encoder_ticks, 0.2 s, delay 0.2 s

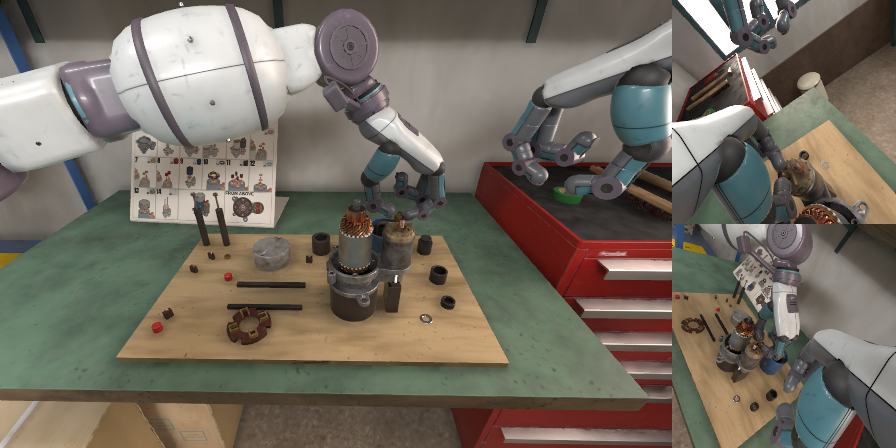R joints 4 110 58 127 106 -65 23, 570 -239 297, 0 0 -100, 84 54 0, 7, tips 24 39 134, 26 78 136, 9 54 93. L joints 134 28 -84 97 112 -69 -22, 678 -90 196, 0 8 -100, 2 100 8, 3, tips 24 -41 133, 27 -75 136, 9 -54 82. Torso joints 323. Base. Camera 256 2 436, 86 2 -52, 2 -100 0
2096,3300,2713,3490,3257,1306,2315,7,24,39,134,26,78,136,9,54,93,3575,2366,1090,3154,3322,1263,1799,3,24,-41,133,27,-75,136,9,-54,82,323,0,0,2048

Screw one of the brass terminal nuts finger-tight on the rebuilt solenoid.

2095,3301,2713,3490,3256,1306,2315,7,24,39,134,26,78,136,9,54,93,3675,2400,988,3283,3086,1356,2342,4,24,-41,133,26,-75,135,9,-54,87,323,0,0,2048
